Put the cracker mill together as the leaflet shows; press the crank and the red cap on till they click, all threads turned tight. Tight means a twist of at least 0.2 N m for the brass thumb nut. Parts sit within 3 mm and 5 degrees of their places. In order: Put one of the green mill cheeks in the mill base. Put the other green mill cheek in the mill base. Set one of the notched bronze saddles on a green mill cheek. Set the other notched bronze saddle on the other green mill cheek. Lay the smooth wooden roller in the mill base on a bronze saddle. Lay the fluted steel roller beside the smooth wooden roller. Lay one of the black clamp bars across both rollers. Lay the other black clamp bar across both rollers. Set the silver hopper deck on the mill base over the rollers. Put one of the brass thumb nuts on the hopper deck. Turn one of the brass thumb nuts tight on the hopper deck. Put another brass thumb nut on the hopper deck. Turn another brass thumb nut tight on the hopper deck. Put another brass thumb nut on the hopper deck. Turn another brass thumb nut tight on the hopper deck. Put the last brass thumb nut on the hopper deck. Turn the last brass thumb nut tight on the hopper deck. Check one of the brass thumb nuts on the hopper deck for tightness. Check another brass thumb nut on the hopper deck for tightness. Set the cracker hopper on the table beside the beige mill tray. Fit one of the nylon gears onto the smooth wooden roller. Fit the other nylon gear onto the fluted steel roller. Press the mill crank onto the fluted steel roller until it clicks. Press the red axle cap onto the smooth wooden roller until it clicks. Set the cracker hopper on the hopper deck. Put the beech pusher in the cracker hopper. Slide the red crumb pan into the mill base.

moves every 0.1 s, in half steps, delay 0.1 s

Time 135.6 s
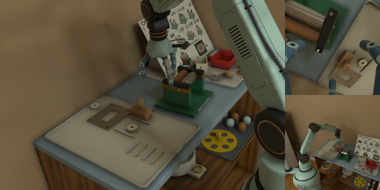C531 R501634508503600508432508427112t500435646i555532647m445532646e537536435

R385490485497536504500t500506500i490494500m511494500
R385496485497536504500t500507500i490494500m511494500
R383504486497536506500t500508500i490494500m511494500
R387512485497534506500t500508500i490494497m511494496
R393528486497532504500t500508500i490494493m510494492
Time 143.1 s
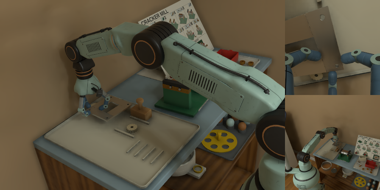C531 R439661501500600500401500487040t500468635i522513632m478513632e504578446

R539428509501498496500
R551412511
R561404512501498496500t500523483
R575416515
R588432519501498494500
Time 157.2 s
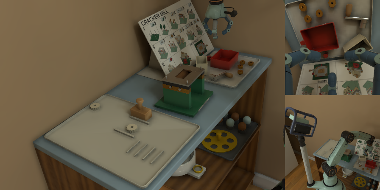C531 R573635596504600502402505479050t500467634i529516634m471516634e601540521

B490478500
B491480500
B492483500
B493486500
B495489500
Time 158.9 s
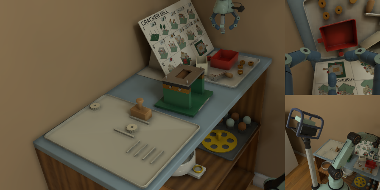C531 R582635607504600503402505479051t500467635i529517634m470517635e610540532

Rt500464512i534520512m466520512
Rt500463506i532519505m468519505
Rt500472500i522512499m479513499
hold
hold
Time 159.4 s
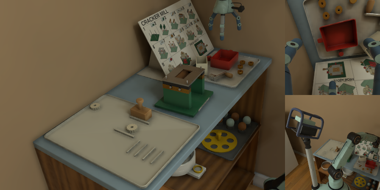C531 R582635607504600503402505479139t500423648i567539647m432539647e610540532

Rt500499500i501501500
hold
hold
R500502498500496500500t500508500i492495500m508495500
R503504494500492500500t500512500i489494500m511493500
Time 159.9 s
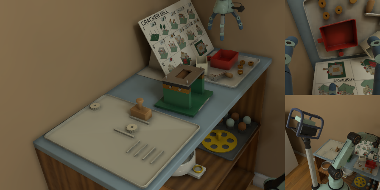C531 R582636607504600503403505478142t500420647i569540647m432540647e610540532

R505506493500488500500t500511500i490494500m510494500
R508510491498484500500t500508500i490494500m510494500
R509514485498478500500t500506500i490494500m510494500
R511516482498472502500t500505500i490494500m510494500
R514518478498468502500t500506500i490494500m510494500
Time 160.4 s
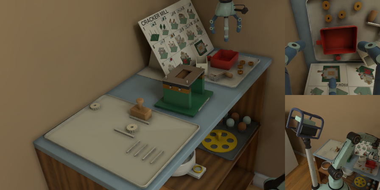C531 R584639603503600502408504460106t500435647i552530647m449529647e611539530

R516520476498462500500t500507500i490494500m510494500
R516522476498460500500t500508500i490494500m510494500
R516524474498458502500t500509500i490494500m510494500
R517524472498458502500t500509500i490494500m510494500
R517524472498456500500t500509500i489494500m510494500
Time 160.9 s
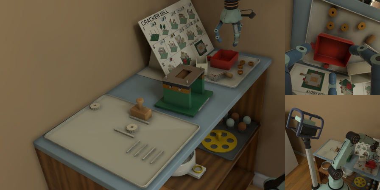C531 R589645596502600502430503429075t500448647i537521647m464521647e612536527

R517524472498456500500t500509500i489494500m511494500
R517526472498458502500t500512500i489494500m511494500
R517524472498458502500t500512500i489494500m511494500
R516524474498460502500t500513500i495497500m505497500
R516524476498462502500t500514500i495497500m505497500
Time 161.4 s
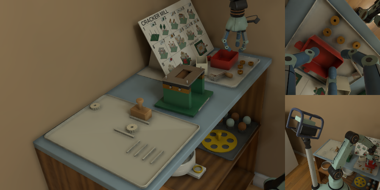C531 R593652589501600501464501407040t500465647i522513647m479512647e614535526

R514522480498466500500t500513500
R511520484500472500500t500508497i488493495m512493495
R509520485500478500500t500504500i499499500m501499500
R508514489500484500500t500501500
R505512493500488502500
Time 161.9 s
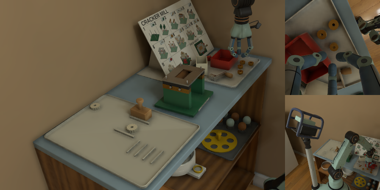C531 R596657585500600500488500401024t500478647i517509646m484509646e614534526

R503510496
R500506498500498500500m499501500
R500502500
hold
hold
R502506500500502502500
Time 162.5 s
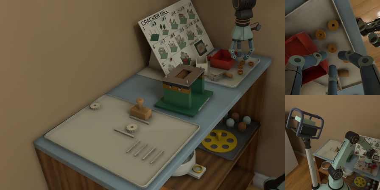C531 R597659584500600500491500400027t500478647i519510647m481511647e614535526

R504514501499506504500
R506522501501512506500
R506528501501514508500
R506532501501512506500
R504530501501508504500
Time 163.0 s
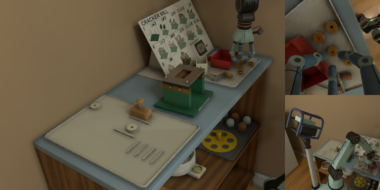C531 R598664584495600501483500401027t500478647i519510647m481511647e614537530

R500526500
R500522500
R500516500
R500510500
hold
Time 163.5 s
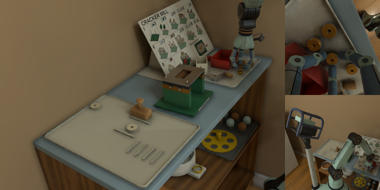C531 R598670585494600501480500402027t500478647i519510647m481511647e613540533

hold
hold
Rt500505500i495497500m504497500
hold
Rt500505500i495497500m505497500
Rt500501499i497499498m502499499
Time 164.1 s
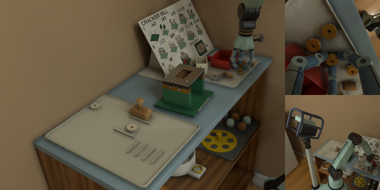C531 R598670585494600501480500402021t500481647i516509648m484509647e613539533

Rt500506497i491495495m508496496
Rt500511494i485492491m514492492
Rt500514493i483490490m517491490
Rt500513494
hold
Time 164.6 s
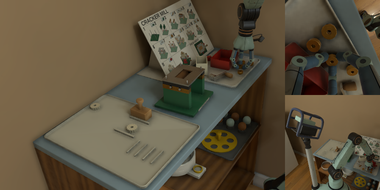C531 R598671584494600501480500402018t500483646i515508646m485509646e613540533

Rt500510496i486492493m513492493
Rt500508497i489493495m510493495
Ri489493494
Rt500509496
R500498500
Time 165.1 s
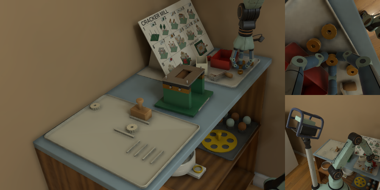C531 R598670584494600501480500402019t500482646i515508646m485508646e613540533

R500494500
R500486500
R500476500
R500468500
R500460502
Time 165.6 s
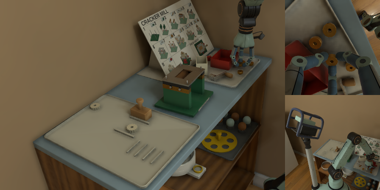C531 R598665584494600501481500402019t500482646i515508646m485508646e614537530

R500464500
R500472500
R500486500
R498494500
hold
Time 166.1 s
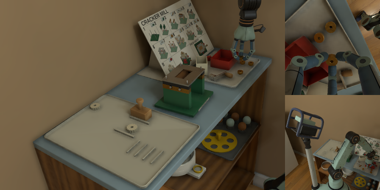C531 R598659584494600501480500402019t500482646i515508646m485508646e616534526

R500500500
hold
R496496497500498500500
R488488488500496500500
R478476474500490500500
R468466462500484500500
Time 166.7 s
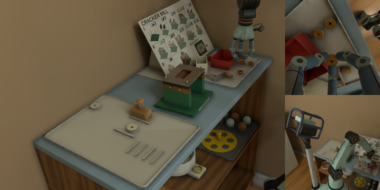C531 R595657582494600501484500401019t500482646i515508646m485508646e615532523

R454454450500480500500
R442444435500476498500
R435438428500472498500t500511495m511492494
R435444426500470500500t500512495i487492493m512491493
R432448424500470500500t500513494i485491492m514490492
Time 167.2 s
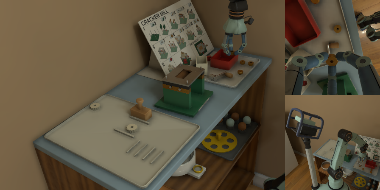C531 R580642564494600501508502400018t500482646i515508646m485508646e615525506

R428452421498470498500m515490491
R424460418498468498500
R423470416498466500500t500514493
R423478414498466500500
R423486414498466500500
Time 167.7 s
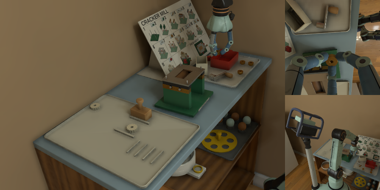C531 R562633544496600500535501406018t500482646i514508646m485508646e616522496

R421494414498466500500
R421498414498466502500
R423500414498466502500
R423502414498466500500
R431504426498470500500
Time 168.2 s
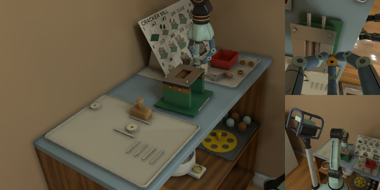C531 R538631518498600499566501425018t500482646i514508646m485508646e608524491

R445506440498476502500
R461508455498482502500
R474508471500488502500
R486506486t500511495i488491493m513492493
Rt500509496i490493495m511493495
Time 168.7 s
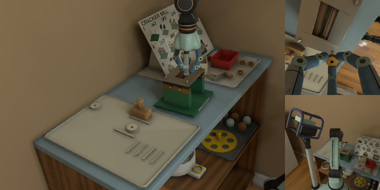C531 R529633507497600498576501435018t500482646i514508646m485508646e602526489

R500500500498500500500
hold
Rm511493494
R500502500
R500506500
R500508500
